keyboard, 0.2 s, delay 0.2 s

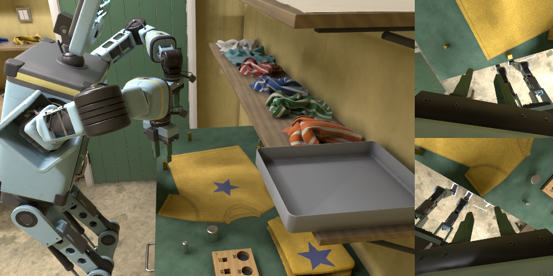R -145 561 930, 0 100 1, 78 0 -63, 42. L -143 553 1324, -1 100 0, -41 0 -91, 43. Base. Camera 1600, 0 47 88, 100 0 0

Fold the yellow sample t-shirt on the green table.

R> a2 f20 w2 e7 x4 L> a8 f22 s8 q8 x5
